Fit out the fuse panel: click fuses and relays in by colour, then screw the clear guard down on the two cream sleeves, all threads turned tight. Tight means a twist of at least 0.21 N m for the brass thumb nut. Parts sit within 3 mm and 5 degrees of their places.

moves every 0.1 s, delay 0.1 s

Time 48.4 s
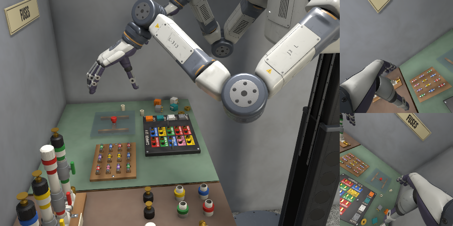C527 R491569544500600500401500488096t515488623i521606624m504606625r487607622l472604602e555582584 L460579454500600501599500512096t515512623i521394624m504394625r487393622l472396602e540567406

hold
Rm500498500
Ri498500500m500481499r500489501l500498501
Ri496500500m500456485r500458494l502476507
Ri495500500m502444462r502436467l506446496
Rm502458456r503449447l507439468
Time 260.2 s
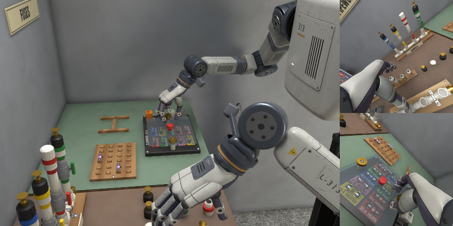C527 R500638518501600501404501471030t516525624i524569625m507569625r490540566l478539559e596596561 L509603354500600500599500512096t515512623i521394624m504394625r487393622l472396602e596589316

R487501538t498499500l501500501
R475502531m498489498
R473502507i498492499m498490498
R479501482m499498500
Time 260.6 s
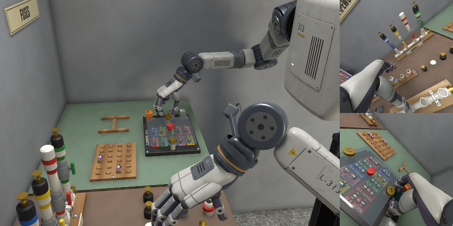C527 R495638529501600500404501470031t515524624i524571625m507570625r490540566l479539560e596591565 L509603355500600500599500512096t515512623i521394624m504394625r487393622l472396602e597589315

R495500464i500499500m500501500e487520485
R511499461
R526499472t509506500
R529499492t512512500
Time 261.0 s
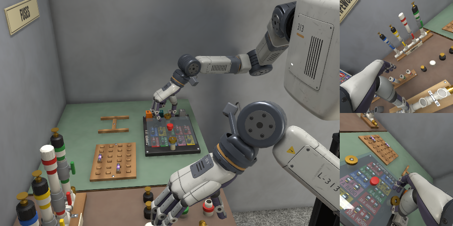C527 R495638518501600500404501470037t510517624i524569625m506569625r490540566l479539560e591596561 L509603355500600500599500512096t515512623i521394624m504394625r487393622l472396602e596589316

R520500520t504504500
R506501537t500501500
R487501539t498499500
R475503530m498489498
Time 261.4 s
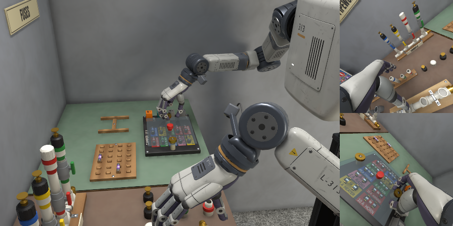C527 R500637524500600500405500470037t516525624i525573626m508580627r490540566l479539560e599592564 L509603354500600500599500512096t515512623i521394624m504394625r487393622l472396602e596589315

R473502507m499491498
R479501482i499496499m500498499
R495499464m500501500
R510499463
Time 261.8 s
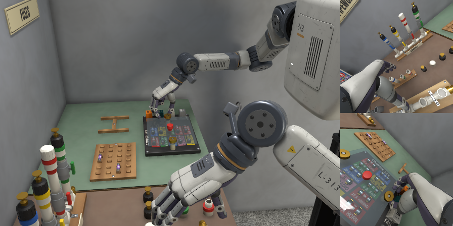C527 R492638525501600501404501471032t511521624i524569625m506568625r490540566l479539560e591592564 L509603355500600499599500512096t515512623i521394624m504394625r487393622l472396602e596589316

R516499484t509506500i500501500
R512499510t512513500
R505500521t504505500
Rt500501500
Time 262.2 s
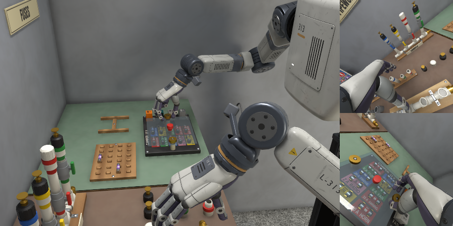C527 R496638522501600501404501471030t516525624i524570625m506570625r490540566l479539560e593594563 L509603354500600500599500512096t515512623i521394624m504394625r487393622l472396602e596589316

hold
hold
Rt499499500
R506500494
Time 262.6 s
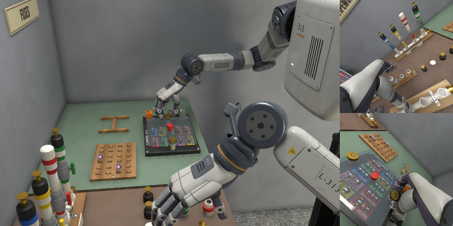C527 R496638524501600500404501471030t516525624i524570625m506570625r490540566l479539560e594592564 L509603355500600500599500512096t515512623i521394624m504394625r487393622l472396602e596589316

R515499483499501501500
R518499489
R512499511m500498500
R497500531m500496499
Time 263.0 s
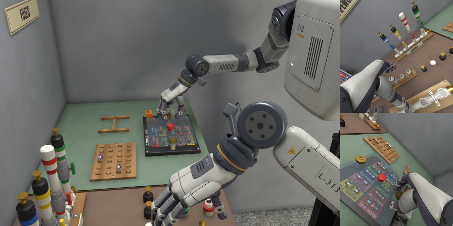C527 R501638520500600499404499471033t515524624i524570625m507575626r490540566l479539560e598593563 L509603355500600500599500512096t515512623i521394624m504394625r487393622l472396602e596589316

R481501535m499490498
R473502521i499497500m498485497
R474502496i498492499m499494498
R486500472i499497500m500501500
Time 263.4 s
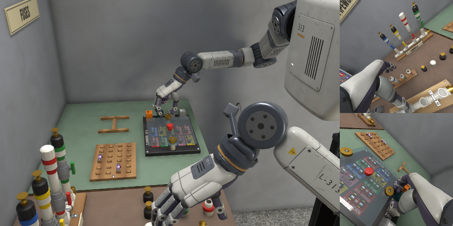C527 R494638529500600499404500471030t515524624i524570625m506568625r490540566l479539560e595589566 L509603355500600500599500512096t515512623i521394624m504394625r487393622l472396602e596589315

R503499459
R519499465t504503500i500501500
R529499481t512511500
R525500509
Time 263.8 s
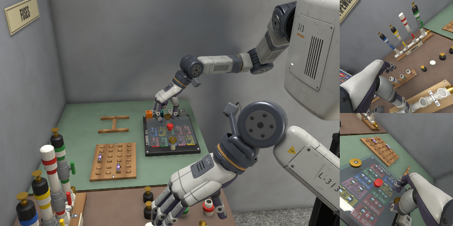C527 R496638517500600500404500471033t513521625i523569625m506569625r490540566l479539560e592594563 L509603355500600500599500512096t515512623i521394624m504394625r487393622l472396602e596589316

R514500531t501502500
R497500539t499499500
R480501537
R473503519t499499500i499496500m498486497
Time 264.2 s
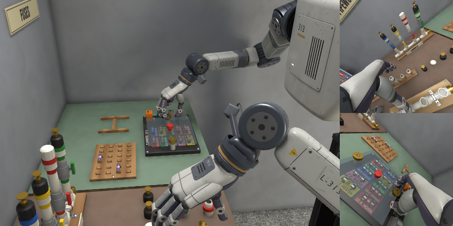C527 R500638525499600499404499471038t516524624i526577626m507578627r490540566l479539560e599589566 L509603354500600500599500512096t515512623i521394624m504394625r487393622l472396602e596589315

R474502494i498491499m499495499
R486500472i499497500m500499500
R503499460
R519499465i500501500m500501500
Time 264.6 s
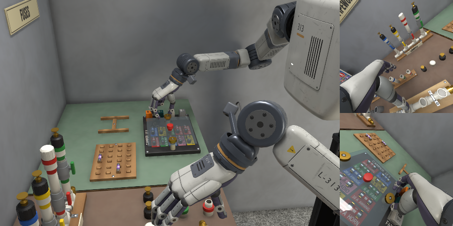C527 R492638524500600500404500471035t507518624i523569625m506568625r490540566l479539560e590591566 L509603355500600499599500512096t515512623i521394624m504394625r487393622l472396602e596589316

R529499481t512511500m500501500
R526500508e528491506
R515500531t501502500
R496500538
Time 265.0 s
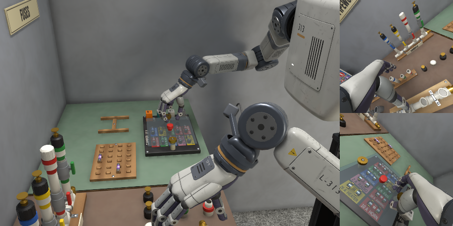C527 R501638519500600500404499471030t517525624i523569625m507571625r490540566l479539560e597592565 L509603354500600500599500512096t515512623i521394624m504394625r487393622l472396602e596589315

R479502537
R472503520t499499500m498486497
R474502495i498492499
R486500472i500498500m500499500
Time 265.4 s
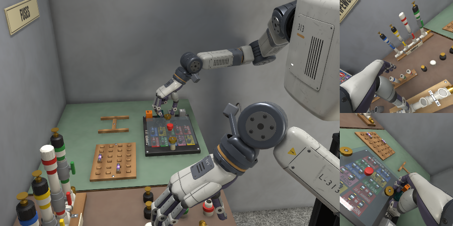C527 R494639529500600499404500471030t515524624i524570625m506569625r490540566l479539560e595587568 L509603355500600500599500512096t515512623i521394624m504394625r487393622l472396602e596589315

R503499460m500501501
R520499465t504503500
R530499480t512511500
R525500508
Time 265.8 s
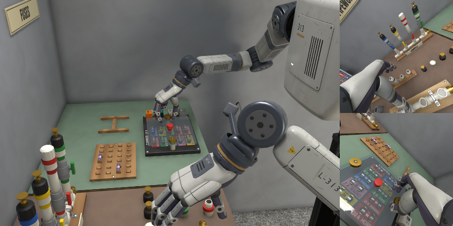C527 R496638517500600500404500471033t513521625i524569625m506569625r490540566l479539560e591593564 L509603355500600500599500512096t515512623i521394624m504394625r487393622l472396602e596589316

R514500530t501502500
R497500539
R480501538t499499500
R473503520m498487497
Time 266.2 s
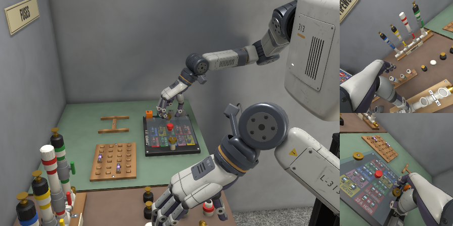C527 R500638525499600499404499471037t516525624i526576626m507578627r490540566l479539560e598587568 L509603354500600500599500512096t515512623i521394624m504394625r487393622l472396602e596589315

R474502495i497492499
R486500472m500499499
R503499460m500501500
R519499465i501500500
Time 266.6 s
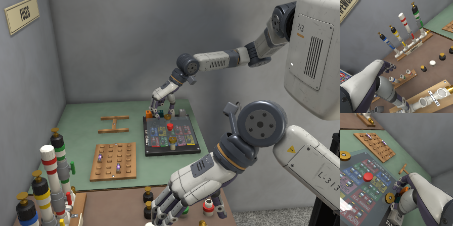C527 R492639524500600500404500471035t507518624i523569625m506568625r490540566l479539560e590589567 L509603355500600499599500512096t515512623i521394624m504394625r487393622l472396602e596589316

R529499480t511510500
R526500508t505507499
R514500531t501502500
R496500539t499500500
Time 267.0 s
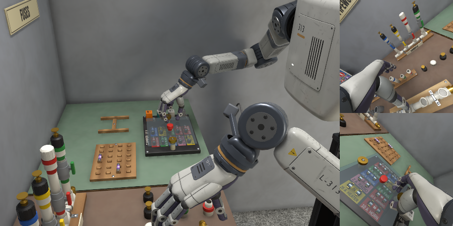C527 R501638519500600500404499471030t516525624i524569625m506571625r490540566l479539560e596589566 L509603354500600500599500512096t515512623i521394624m504394625r487393622l472396602e596589315

R479502538
R473502520m498486497
R474501495i497492499m500494499
R486500472m500499500
